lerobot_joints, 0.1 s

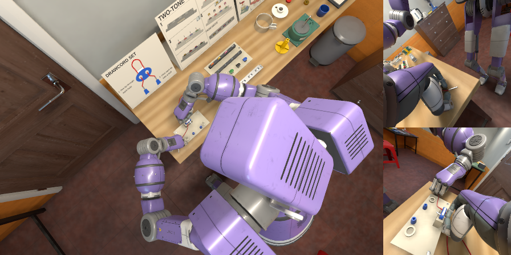R joints 54 18 -43 85 -111 81 131, 419 0 39, -18 1 -98, 0 100 0, 0, tips 18 38 107, 19 51 108, 7 43 73, -10 40 66. L joints 44 39 -43 97 79 -80 -80, 355 124 2, 0 0 -100, 40 92 0, 6, tips 17 -32 106, 18 -62 108, 6 -43 74, -10 -40 66. Torso joints 469. Base. Camera 229 145 1038, 14 -13 -98, -68 -73 0
{"right_j1.pos": 53.8, "right_j2.pos": 18.4, "right_j3.pos": -43.3, "right_j4.pos": 84.6, "right_j5.pos": -110.9, "right_j6.pos": 80.6, "right_j7.pos": 131.5, "right_grip.pos": 0, "right_thumb_x.pos": 17.5, "right_thumb_y.pos": 37.5, "right_thumb_z.pos": 107.1, "right_index_x.pos": 19.2, "right_index_y.pos": 51.0, "right_index_z.pos": 108.4, "right_middle_x.pos": 6.6, "right_middle_y.pos": 43.5, "right_middle_z.pos": 73.4, "right_ring_x.pos": -9.8, "right_ring_y.pos": 40.4, "right_ring_z.pos": 65.7, "left_j1.pos": 43.8, "left_j2.pos": 38.6, "left_j3.pos": -43.4, "left_j4.pos": 96.6, "left_j5.pos": 79.4, "left_j6.pos": -80.2, "left_j7.pos": -80.2, "left_grip.pos": 6, "left_thumb_x.pos": 17.4, "left_thumb_y.pos": -31.8, "left_thumb_z.pos": 106.3, "left_index_x.pos": 17.8, "left_index_y.pos": -62.0, "left_index_z.pos": 108.1, "left_middle_x.pos": 6.3, "left_middle_y.pos": -43.3, "left_middle_z.pos": 73.9, "left_ring_x.pos": -9.9, "left_ring_y.pos": -40.0, "left_ring_z.pos": 65.9, "t1.pos": 469.4, "forward.pos": 0.0, "left.pos": 0.0, "turn_left.pos": 0.0}

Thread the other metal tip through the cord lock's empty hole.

{"right_j1.pos": 53.5, "right_j2.pos": 18.6, "right_j3.pos": -43.4, "right_j4.pos": 85.4, "right_j5.pos": -111.4, "right_j6.pos": 80.4, "right_j7.pos": 131.8, "right_grip.pos": 0, "right_thumb_x.pos": 17.3, "right_thumb_y.pos": 42.8, "right_thumb_z.pos": 103.4, "right_index_x.pos": 20.0, "right_index_y.pos": 45.3, "right_index_z.pos": 104.7, "right_middle_x.pos": 6.6, "right_middle_y.pos": 43.5, "right_middle_z.pos": 71.0, "right_ring_x.pos": -9.8, "right_ring_y.pos": 40.4, "right_ring_z.pos": 63.2, "left_j1.pos": 43.8, "left_j2.pos": 38.6, "left_j3.pos": -43.4, "left_j4.pos": 96.6, "left_j5.pos": 79.4, "left_j6.pos": -80.2, "left_j7.pos": -80.2, "left_grip.pos": 7, "left_thumb_x.pos": 17.4, "left_thumb_y.pos": -31.6, "left_thumb_z.pos": 106.5, "left_index_x.pos": 17.5, "left_index_y.pos": -61.8, "left_index_z.pos": 108.1, "left_middle_x.pos": 6.3, "left_middle_y.pos": -43.4, "left_middle_z.pos": 73.6, "left_ring_x.pos": -9.9, "left_ring_y.pos": -40.0, "left_ring_z.pos": 65.8, "t1.pos": 469.4, "forward.pos": 0.0, "left.pos": 0.0, "turn_left.pos": 0.0}
